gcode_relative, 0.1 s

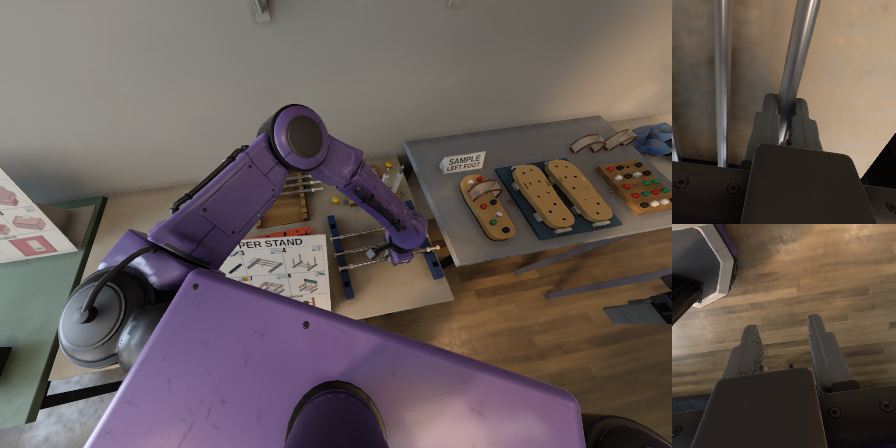R 301 -459 332, 0 0 -100, 49 -87 0, 42. L 382 -80 59, 0 0 -100, -87 -50 0, 13. Base. Head 17 63. Camera 111 19 749, 43 13 -89, 30 -96 0

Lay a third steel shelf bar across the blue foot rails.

T2 G91 G1 X-0.5 Y-0.5 Z-5.8 A0.0 B0.0 C0.0 S0.0
